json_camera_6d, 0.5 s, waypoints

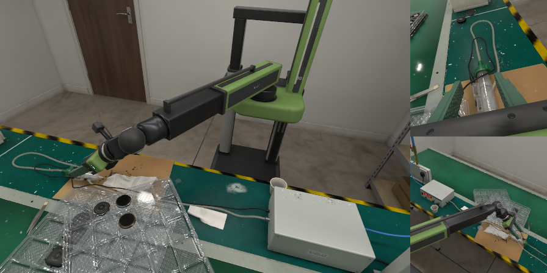R -409 99 722, -81 34 47, 22 -57 79, 56. Camera 1346, 4 -81 -59
{"arm": {"position": [-0.409, 0.099, 0.722], "rotation": [-0.541, -0.746, -0.387, 0.218, -0.570, 0.792], "gripper": 0.056}}

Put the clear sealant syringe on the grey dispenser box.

{"arm": {"position": [-0.418, 0.112, 0.735], "rotation": [-0.609, -0.715, -0.344, 0.209, -0.563, 0.800], "gripper": 0.056}}
